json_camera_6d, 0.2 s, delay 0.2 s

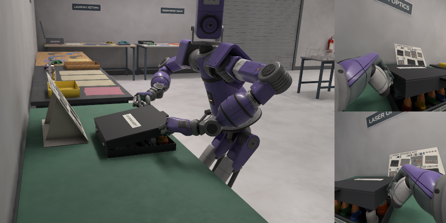R -138 -14 1709, -5 78 -63, -82 -39 -42, 0, tips 21 44 80, 17 49 125, 6 43 74, -10 40 66. L -13 81 1389, -56 39 73, 82 38 43, 0, tips 21 -44 80, 17 -50 125, 6 -44 74, -10 -40 66. Base. Camera 556, 3 -96 -27
{"right": {"position": [-0.138, -0.014, 1.709], "rotation": [0.573, -0.492, -0.655, -0.818, -0.388, -0.424], "gripper": 0.000, "thumb": [0.021, 0.044, 0.080], "index": [0.017, 0.049, 0.125], "middle": [0.006, 0.043, 0.074], "ring": [-0.010, 0.040, 0.066]}, "left": {"position": [-0.013, 0.081, 1.389], "rotation": [0.113, -0.840, 0.531, 0.819, 0.381, 0.430], "gripper": 0.000, "thumb": [0.021, -0.044, 0.080], "index": [0.017, -0.050, 0.125], "middle": [0.006, -0.044, 0.074], "ring": [-0.010, -0.040, 0.066]}, "base": [0.000, 0.000, 0.000]}

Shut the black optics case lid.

{"right": {"position": [-0.134, -0.002, 1.712], "rotation": [0.575, -0.496, -0.651, -0.817, -0.387, -0.427], "gripper": 0.000, "thumb": [0.021, 0.044, 0.080], "index": [0.016, 0.055, 0.126], "middle": [0.006, 0.043, 0.074], "ring": [-0.010, 0.040, 0.066]}, "left": {"position": [-0.013, 0.091, 1.396], "rotation": [0.118, -0.841, 0.528, 0.818, 0.383, 0.428], "gripper": 0.000, "thumb": [0.021, -0.044, 0.080], "index": [0.015, -0.058, 0.127], "middle": [0.006, -0.043, 0.075], "ring": [-0.010, -0.040, 0.066]}, "base": [0.000, 0.000, 0.000]}
